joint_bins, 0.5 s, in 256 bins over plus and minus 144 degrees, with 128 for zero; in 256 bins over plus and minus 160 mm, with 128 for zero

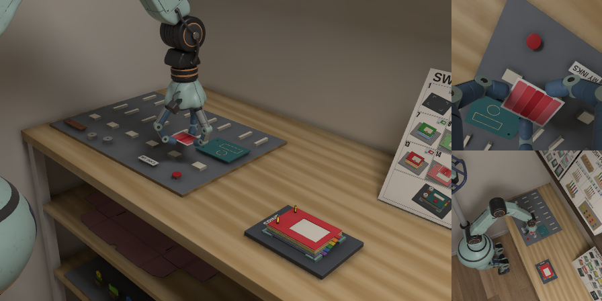R joints 8 28 112 -3 32 -98, 434 -74 74, 0 -5 -100, -5 100 -5, 48, tips 0 -31 134, 29 15 134, -29 15 134. Torso joints 272. Base. Camera -264 -878 580, 64 62 -44, 70 -71 2

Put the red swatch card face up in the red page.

140 130 124 130 129 115 61 128 128 128 128 128 128 128 128 128 128 128 128 128
